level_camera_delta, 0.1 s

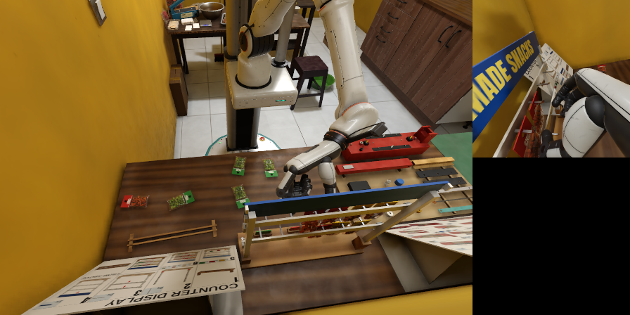R 183 512 216, -2 60 -80, -100 -3 0, 34, tips 20 29 162, 22 105 164, 9 62 104, -14 57 91, -31 57 81. Base. Camera 743, 1 79 61, 100 -1 0

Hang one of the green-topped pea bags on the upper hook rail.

R500496505500500500501t502499500i500500500m499500501r500500503l500500502 B500500500
